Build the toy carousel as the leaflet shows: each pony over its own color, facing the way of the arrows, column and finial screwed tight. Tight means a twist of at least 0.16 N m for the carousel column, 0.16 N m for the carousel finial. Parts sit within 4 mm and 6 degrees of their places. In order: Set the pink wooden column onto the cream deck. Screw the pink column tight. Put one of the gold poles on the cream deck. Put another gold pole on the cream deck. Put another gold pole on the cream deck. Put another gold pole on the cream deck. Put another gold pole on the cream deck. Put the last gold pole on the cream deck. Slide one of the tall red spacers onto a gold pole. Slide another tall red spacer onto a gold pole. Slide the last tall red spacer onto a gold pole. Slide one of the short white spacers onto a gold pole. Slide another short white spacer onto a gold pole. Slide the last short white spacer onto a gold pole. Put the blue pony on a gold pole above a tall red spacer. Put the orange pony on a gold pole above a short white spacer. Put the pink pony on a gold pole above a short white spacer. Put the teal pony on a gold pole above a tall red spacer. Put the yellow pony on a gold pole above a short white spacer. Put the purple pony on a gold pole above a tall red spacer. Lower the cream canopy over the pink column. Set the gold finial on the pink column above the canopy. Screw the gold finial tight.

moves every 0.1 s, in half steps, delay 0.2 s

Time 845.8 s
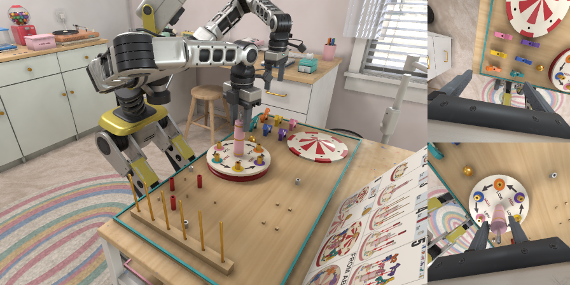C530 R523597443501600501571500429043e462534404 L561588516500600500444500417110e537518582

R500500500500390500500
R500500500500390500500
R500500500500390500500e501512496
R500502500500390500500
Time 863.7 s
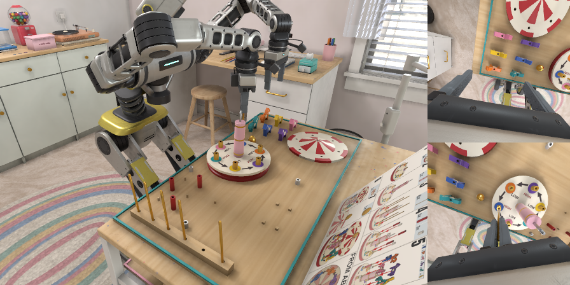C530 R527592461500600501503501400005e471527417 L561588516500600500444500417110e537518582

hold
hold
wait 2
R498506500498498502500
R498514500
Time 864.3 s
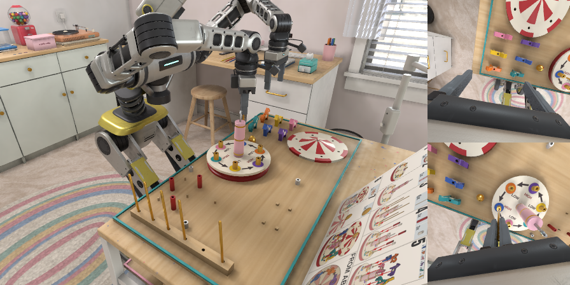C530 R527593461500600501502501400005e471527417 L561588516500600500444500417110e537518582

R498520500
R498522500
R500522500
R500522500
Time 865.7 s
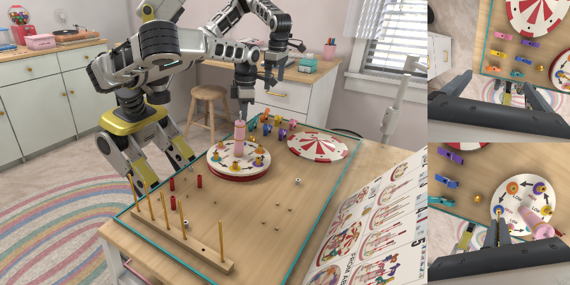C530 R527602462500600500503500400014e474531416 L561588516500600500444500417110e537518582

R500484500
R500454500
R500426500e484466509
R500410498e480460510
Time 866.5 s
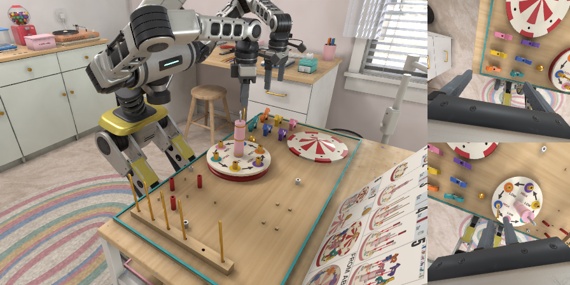C530 R527583460500600500503500400020e469523418 L561588516500600500444500417110e537518582

R453492416500494500500
R452510411500494500500 L500500500
R454518412500492500500e434520451
R454520412
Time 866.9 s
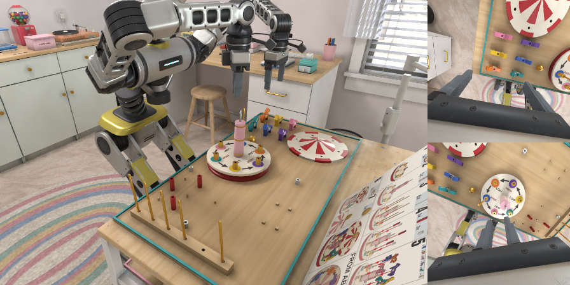C530 R519573446501600500507500400024e457521409 L561588516500600500444500417110e537518582

R454520414500494500500
R452520413500492502500
R452520411500494502500
R454520412500494500500
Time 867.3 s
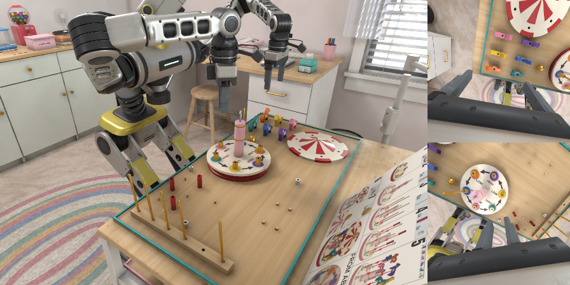C530 R509577427501600500512500401024e442527398 L561588516500600500444500417110e537518582

R452520411500494500500e437528480
R452520413500494500500e440524486
R454518414500494500500
R454518412500494500500
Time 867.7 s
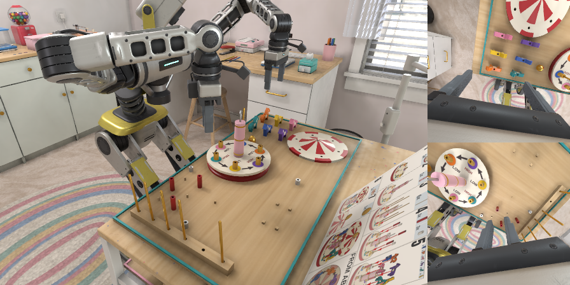C530 R498581407501600501517501401024e428534392 L561588516500600500444500417110e537518582

R452518411500494500500
R452520411500494500500
R456520414500494500500
R457518418500494500500
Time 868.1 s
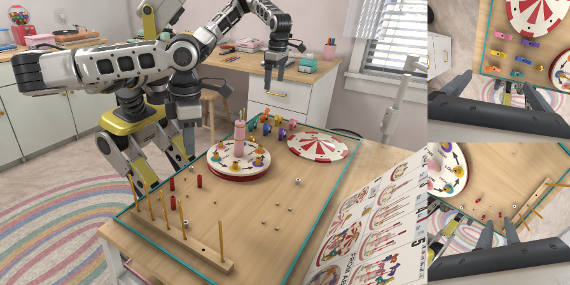C530 R488585388501600501522501402024e416541390 L561588516500600500444500417110e537518582

R464514434
R476510457498496500500
R488506475
R494502487
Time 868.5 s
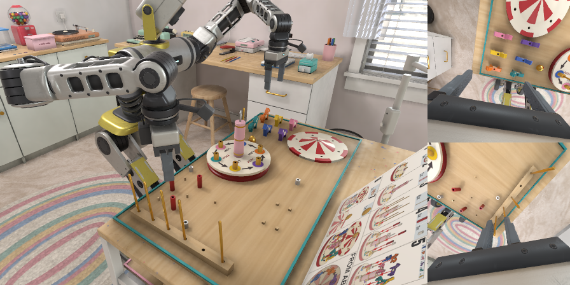C530 R479589371501600502526502403024e410546389 L561588516500600500444500417110e537518582

hold
hold
R500500500
hold
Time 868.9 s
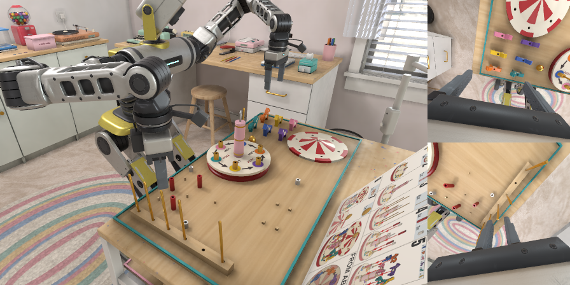C530 R477590367502600501527501404024e409547389 L561588516500600500444500417110e537518582

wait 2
R495526503501500496500
R493552505500502492500e471520503
R495568503e477520502
R502570502e494514499
R504560503
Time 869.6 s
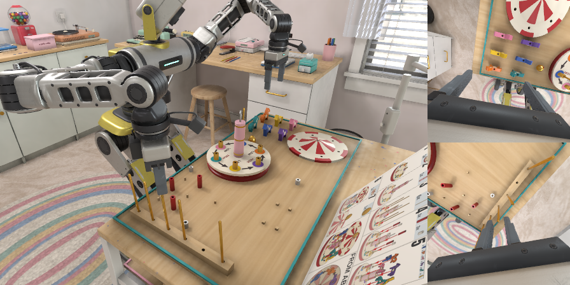C530 R476596367504600501526500404024e406549389 L561588516500600500444500417110e537518582

R502542500500500498500
R502522500
hold
hold
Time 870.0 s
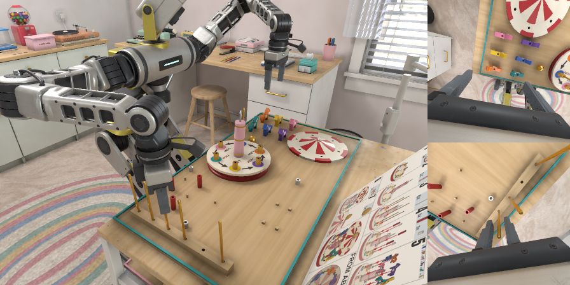C530 R477608368505600501526500403024e405552389 L561588516500600500444500417110e537518582

R500498500500500500476
hold
hold
hold
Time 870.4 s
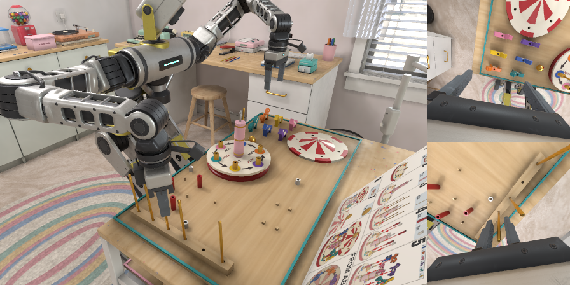C530 R477609368506600501526500403022e405552389 L561588516500600500444500417110e537518582

hold
hold
R498480500
R498458500
R498444500
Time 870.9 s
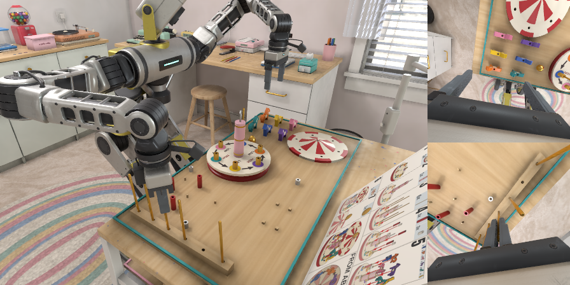C530 R477609368506600501526500403005e405552389 L561588516500600500444500417110e537518582

R501442504
R514448521
R533456541500498502500
R549472561
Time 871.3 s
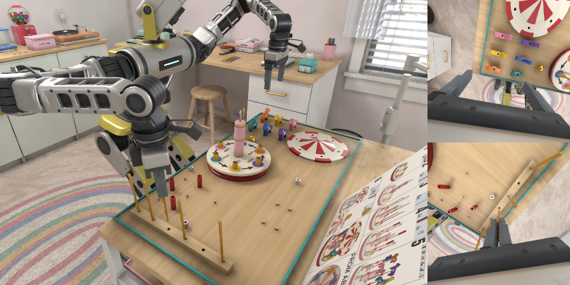C530 R477597369506600501526500403005e405550389 L561588516500600500444500417110e537518582

R561488575e545472499
R564496580502500502500e555470500
R564494580502498502500e561472502
R564494580e562474504
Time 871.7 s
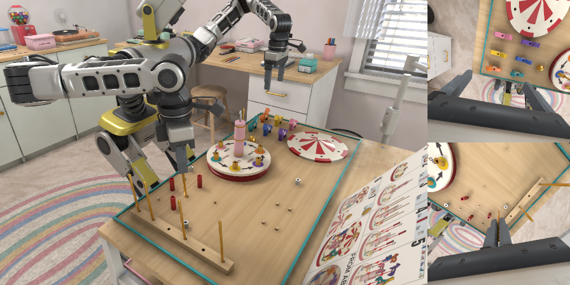C530 R488592383504600501527500404005e413545389 L561588516500600500444500417110e537518582

R564494578
R564494578500498500500
R562494579500498502500
R564494580
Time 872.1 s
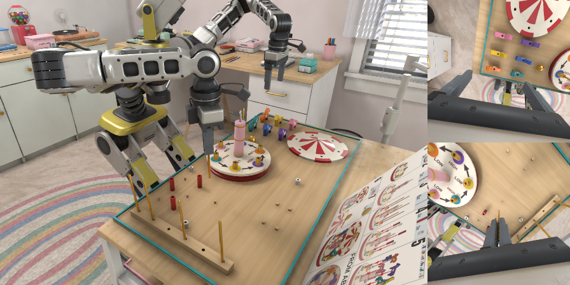C530 R502591400503600501528500404005e427539390 L561588516500600500444500417110e537518582

R564494580
R564494578500498500500e577478535
R564494578500498502500
R564494578
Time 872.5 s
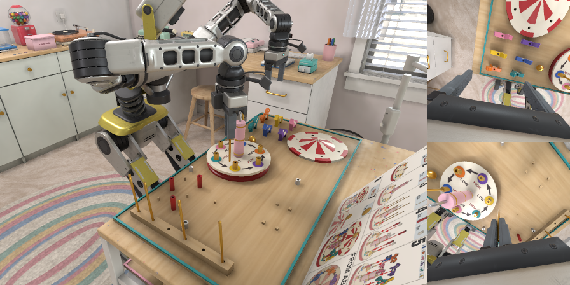C530 R516589418502600501529500404005e444535395 L561588516500600500444500417110e537518582

R562494579500498500500
R562494579500498500500
R562496577
R554506566500498500500
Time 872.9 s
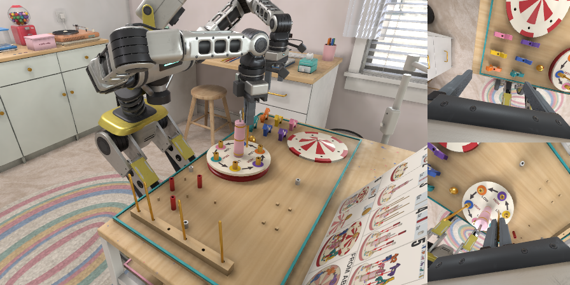C530 R530588435501600501530500405005e461532405 L561588516500600500444500417110e537518582

R543518553
R524524531500500500500
R510522512
R502516500
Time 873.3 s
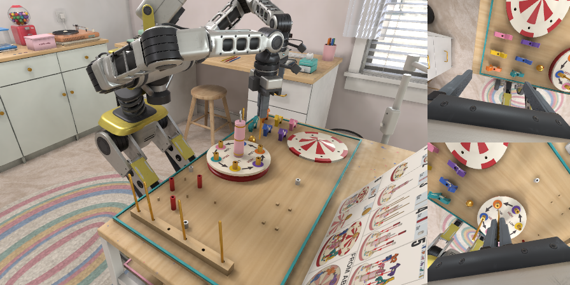C530 R540590449500600500531500405005e475533416 L561588516500600500444500417110e537518582

R500508500
R500502500
hold
hold
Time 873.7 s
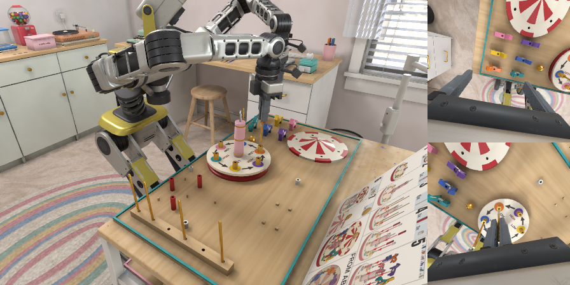C530 R541593449500600500531500405005e476535417 L561588516500600500444500417110e537518582

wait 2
R500508500
R500514498
R500520498e502502500
R500522500
R500522502
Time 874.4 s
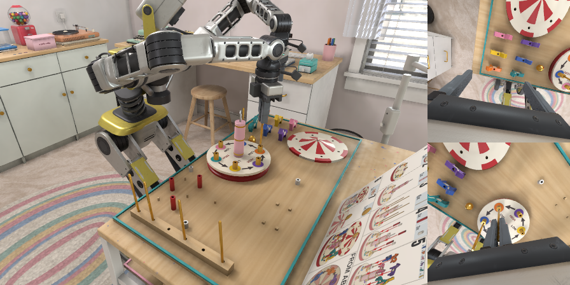C530 R541595449500600500531500405005e477536417 L561588516500600500444500417110e537518582

R500520500
R500520500
R500520500
hold
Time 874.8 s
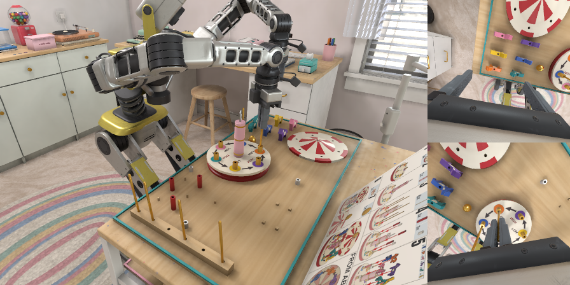C530 R541600449500600500531500405005e477537417 L561588516500600500444500417110e537518582

hold
R500502500500500500515
hold
hold
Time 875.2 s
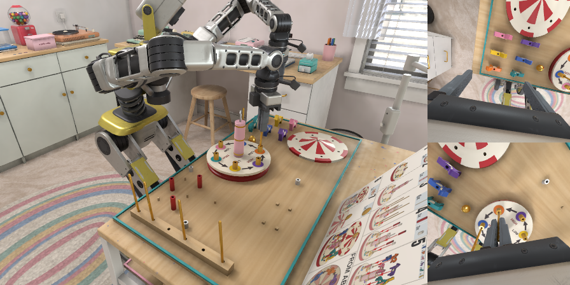C530 R541602449500600500531500405005e477538416 L561588516500600500444500417110e537518582

hold
R500494500
R500470500
R500442500
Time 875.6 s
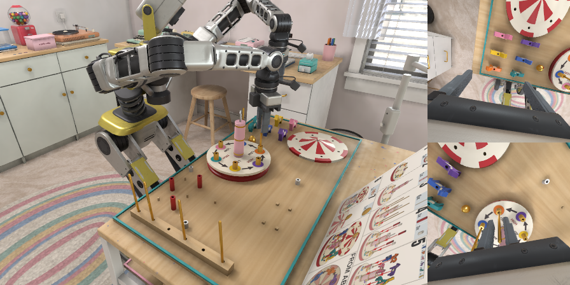C530 R541602449500600500531500405020e477538416 L561588516500600500444500417110e537518582

R498418500
R496406497500498500500
R485406485500496500500
R469416470500494500504
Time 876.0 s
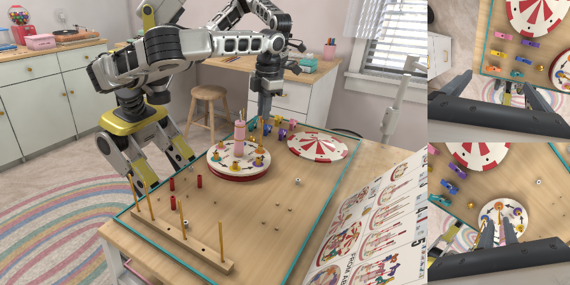C530 R541588449500600500531500405020e476533417 L561588516500600500444500417110e537518582

R452446452500492500500
R437478439500490500500
R430502431500488498500e424498440
R428514429500486498500
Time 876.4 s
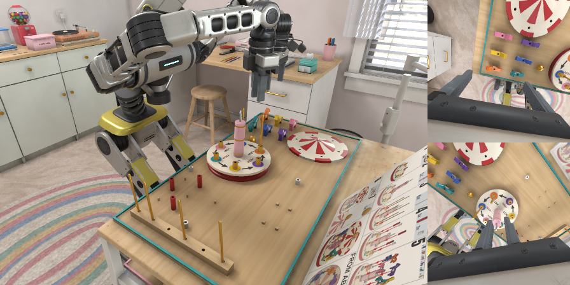C530 R533573441501600500536500407024e468527414 L561588516500600500444500417110e537518582

R428518431500486500500
R430520431498488500500
R430520431498488500500
R428520431500488500500
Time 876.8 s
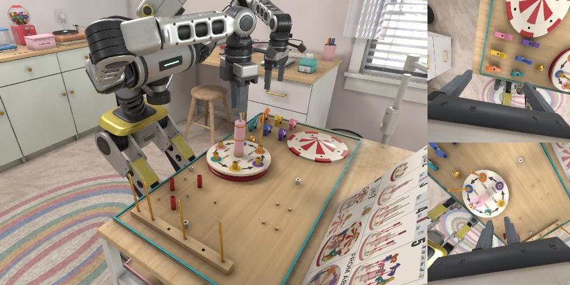C530 R517576425502600501545499411024e451528401 L561588516500600500444500417110e537518582

R428520431500488500500
R430518431500486500500e417524478
R430518431500486500500
R430518431500488500500
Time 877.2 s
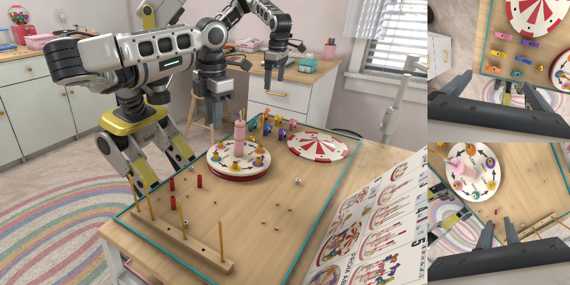C530 R502580410503600500553499415024e433535392 L561588516500600500444500417110e537518582

R428522429500488500500
R428520431500488500500
R430518431498488500500
R432518432498488500500
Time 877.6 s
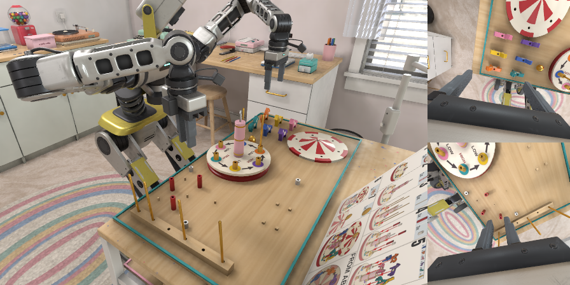C530 R486585395504600501561498421024e415542389 L561588516500600500444500417110e537518582

R431518434500488500500
R437518439500488498500
R455514457500492500500
R474508475500496500500
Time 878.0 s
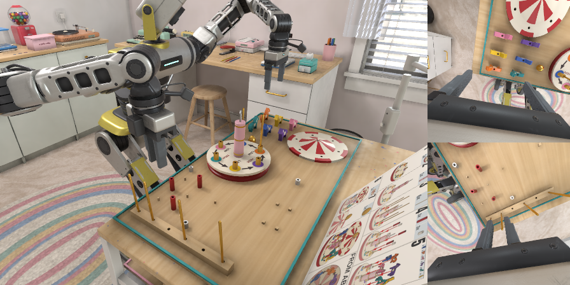C530 R471589380505600501568498427024e401551390 L561588516500600500444500417110e537518582

R486502487
R493500493498498500500
hold
hold
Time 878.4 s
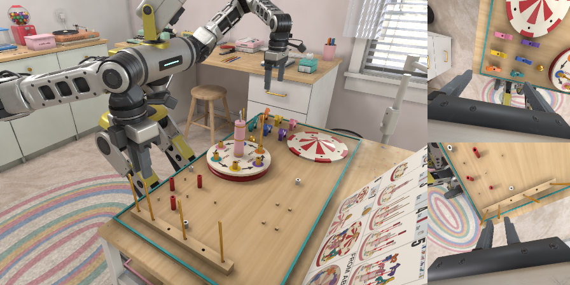C530 R466590375505600502571497429024e395554392 L561588516500600500444500417110e537518582

hold
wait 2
R502526502
R502554502
R502570500
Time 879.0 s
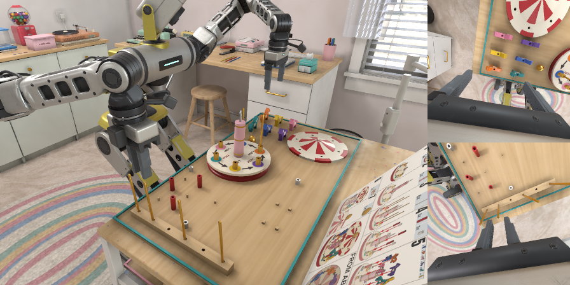C530 R466591375506600501571497430024e395554392 L561588516500600500444500417110e537518582

R504570501502502500500
R504560503
R502542502500500500500
R500520500
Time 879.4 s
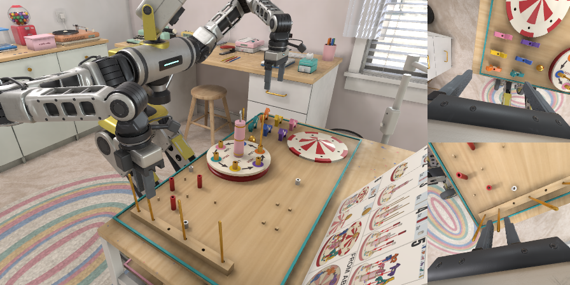C530 R466605375505600502571498429024e394557392 L561588516500600500444500417110e537518582

hold
hold
R500500500500500500476
hold
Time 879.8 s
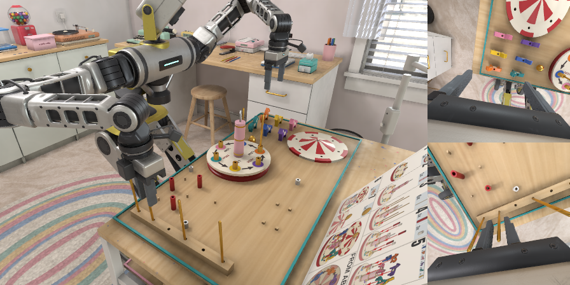C530 R466609375505600502571498429024e394558392 L561588516500600500444500417110e537518582

hold
hold
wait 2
R498478502
R498454502
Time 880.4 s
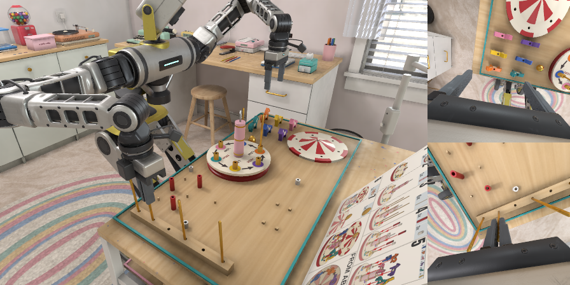C530 R467609375505600501571497429005e394558392 L561588516500600500444500417110e537518582

R496442501e504484501
R499442504500498500500e506480499
R515448525500490500500
R530462553500480502500
